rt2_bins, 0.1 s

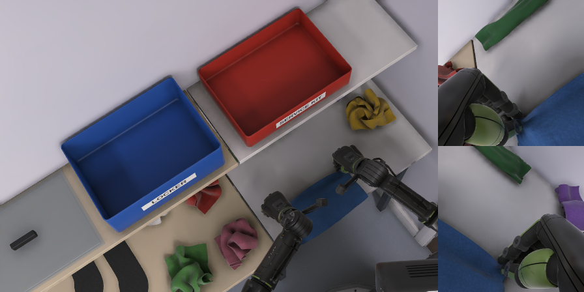R 495 -224 23, 4 0 -100, 100 -1 4, 0, tips 14 43 125, 23 51 126, 2 51 126, -13 47 122, -28 49 109. L 496 17 24, 4 1 -100, -100 0 -4, 0, tips 14 -39 125, 21 -51 126, 4 -49 125, -13 -47 122, -27 -49 109. Base. Camera 50 321 1932, 36 -13 -92, -55 -83 -10

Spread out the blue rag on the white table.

0 135 128 128 129 139 128 254 128 128 128 128 128 128 128 128 128 128 128 128 128 128 128 135 128 127 128 139 128 255 128 128 128 128 128 128 128 128 128 128 128 128 128 128 128 128 128 128
